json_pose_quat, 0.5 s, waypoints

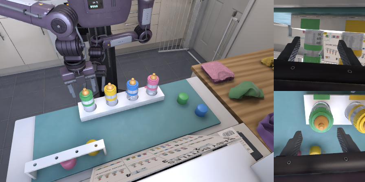R 413 -169 176, 3 0 -100, -9 100 0, 70. L 318 -125 78, 88 -27 -39, 30 96 0, 76. Base. Camera 905 -138 670, -63 26 -73, 35 94 3
{"right": {"position": [0.413, -0.169, 0.176], "rotation": [0.013, -0.046, 0.999, 0.000], "gripper": 0.070}, "left": {"position": [0.318, -0.125, 0.078], "rotation": [0.546, 0.124, 0.825, -0.083], "gripper": 0.076}, "base": [0.000, 0.000, 0.000]}

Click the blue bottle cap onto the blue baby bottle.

{"right": {"position": [0.518, -0.196, 0.125], "rotation": [0.286, -0.117, 0.950, 0.033]}, "left": {"position": [0.316, 0.061, 0.096], "rotation": [0.575, 0.137, 0.801, -0.090]}}
